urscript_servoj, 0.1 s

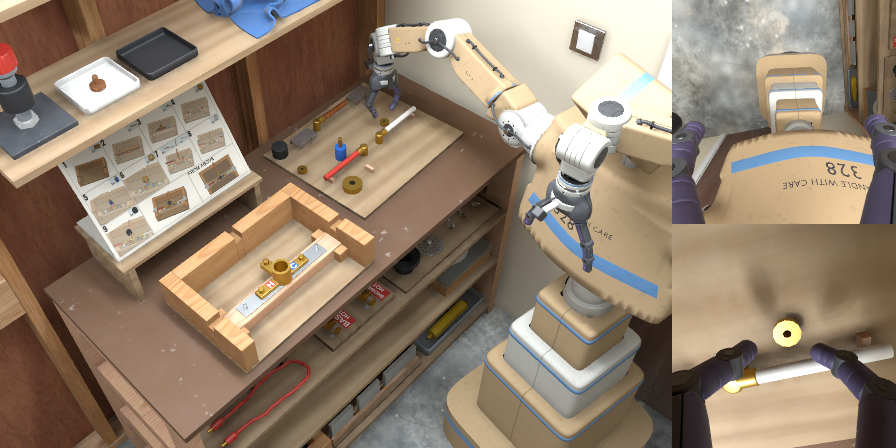R joints 8 113 -78 57 -31 53 -107, 44 -793 71, 0 0 -100, -100 6 0, 43, tips 0 -30 146, 0 29 146. L joints 170 -11 -124 76 -66 86 -100, 280 44 395, 0 0 -100, 0 -100 0, 126, tips 0 75 146, 0 -74 147. Torso joints 488. Base. Camera 1110 560 1446, -37 -57 -74, -81 58 -4
servoj([0.1427, 1.9792, -1.3543, 1.0012, -0.5427, 0.9235, -1.8679]) # right
rq_move(169) # right
set_thumb([0.000, -0.030, 0.146]) # right
set_index([0.000, 0.029, 0.146]) # right
servoj([2.9584, -0.1925, -2.1651, 1.3240, -1.1600, 1.5003, -1.7425]) # left
rq_move(0) # left
set_thumb([0.000, 0.075, 0.146]) # left
set_index([0.000, -0.074, 0.147]) # left
set_torso([0.488])
set_base([0.000, 0.000, 0.0000])

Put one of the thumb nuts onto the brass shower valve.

servoj([0.1656, 1.9452, -1.3752, 0.9933, -0.5360, 0.8975, -1.8554]) # right
rq_move(167) # right
set_index([0.000, 0.030, 0.146]) # right
